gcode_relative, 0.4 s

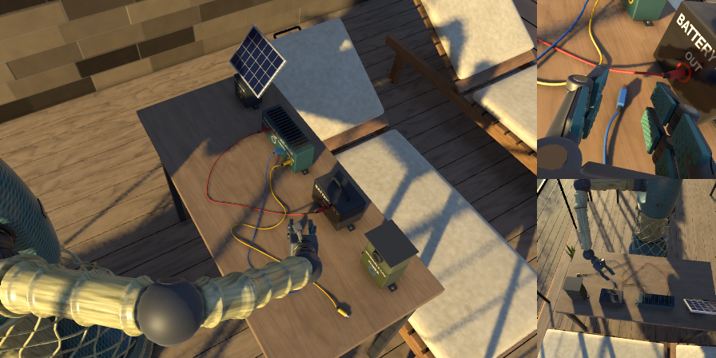R 856 -361 73, 44 71 -55, 85 -53 0, 48. Base. Camera 411 -889 1277, 31 50 -81, 86 -51 1

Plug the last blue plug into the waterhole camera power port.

G91 G1 X12.4 Y18.4 Z-25.2 A8.8 B-5.2 C-0.8 S26.2
